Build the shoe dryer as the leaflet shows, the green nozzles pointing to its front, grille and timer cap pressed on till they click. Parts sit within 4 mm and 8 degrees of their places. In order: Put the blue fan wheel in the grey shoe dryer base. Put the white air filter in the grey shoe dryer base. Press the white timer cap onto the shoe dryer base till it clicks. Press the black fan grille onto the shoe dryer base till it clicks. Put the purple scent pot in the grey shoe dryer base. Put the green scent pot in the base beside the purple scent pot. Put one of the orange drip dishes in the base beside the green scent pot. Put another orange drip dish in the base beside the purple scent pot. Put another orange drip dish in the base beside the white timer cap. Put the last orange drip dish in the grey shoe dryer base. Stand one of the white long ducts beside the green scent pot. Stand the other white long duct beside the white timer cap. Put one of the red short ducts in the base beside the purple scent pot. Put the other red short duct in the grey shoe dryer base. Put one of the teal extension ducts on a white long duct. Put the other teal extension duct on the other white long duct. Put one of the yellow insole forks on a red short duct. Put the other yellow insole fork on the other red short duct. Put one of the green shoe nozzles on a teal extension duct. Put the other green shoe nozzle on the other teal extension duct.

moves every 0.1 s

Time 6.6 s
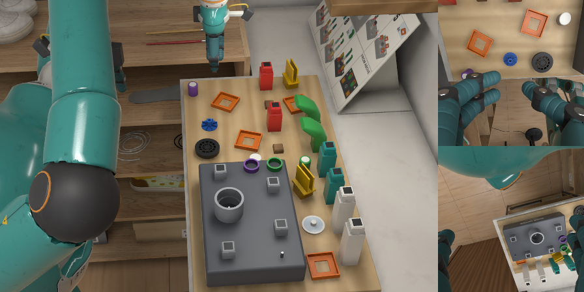C544 R456655426501600501514499599126t500425646i512574647m488574647e463623357 L499703523500600500498500400024t500521646i512480647m488480647e430653553

L499511499
L497522499
L496531499
L495538499
L495543498
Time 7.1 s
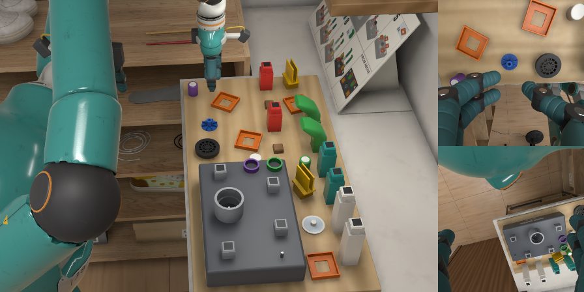C544 R457655426501600501514499599126t500425646i512574647m488574647e463623357 L497718523500600500498500400024t500521646i512480647m488480647e428652552

L496544498
L496541498
L496536498500499499500
L497527499
L498520499
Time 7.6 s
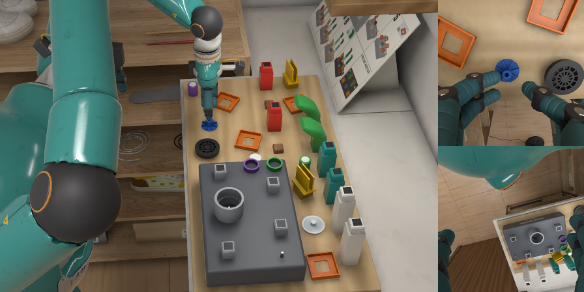C544 R457655426501600501514499599126t500425646i512574647m488574647e463623357 L495738522501600500499500400024t500521646i512480647m488480647e431653552

L499511500
hold
hold
hold
L501505499501501500500
L501510499501502501500
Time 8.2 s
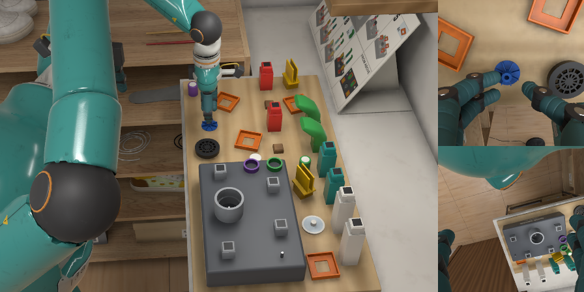C544 R457655426501600501514499599126t500425646i512574647m488574647e463623357 L495740522501600501498501400024t500521646i512480647m488480647e432653553

L500513499501503501500
L500512500
L500510500
L500508500
hold
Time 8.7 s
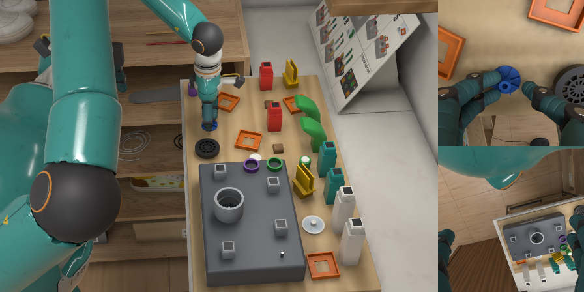C544 R457655426501600501514499599126t500425646i512574647m488574647e463623357 L495746522500600501495501400024t500521646i512480647m488480647e436655553

L500501500
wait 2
Lt500495500i500505500m500505500
hold
Lt500495500i500506500m500506500
Lt500495500i500506500m500506500
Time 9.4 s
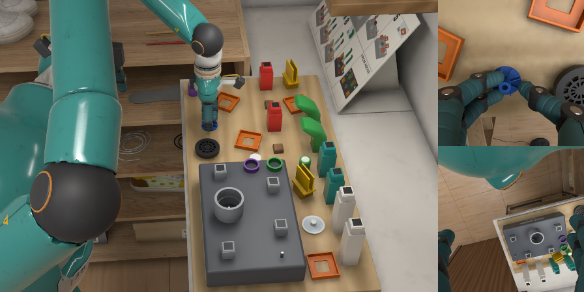C544 R457655426501600501514499599126t500425646i512574647m488574647e463623357 L495747522500600502495502400015t500516646i512485647m488485647e436655553

Lt500495500i500506500m500506500
Lt500495500i500506500m500506500
Lt500495500i500506500m500506500
Lt500499500i500506500m500501500
Lt500496498i500503498m500503498
